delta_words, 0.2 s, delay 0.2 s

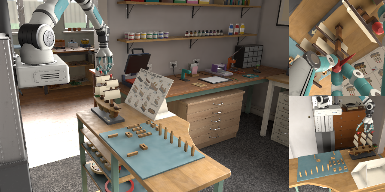R -250 381 1681, 4 100 -6, 90 -1 44, 9, tips 0 -12 146, 89 -29 145, 7 10 146, -8 11 146, -89 -29 145. Base. Camera 703, 0 31 95, 100 -2 0

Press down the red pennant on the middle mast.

R right 1 near 2 tipaway 1 close 9t500512493i500500500m494490494r507491494l500500500
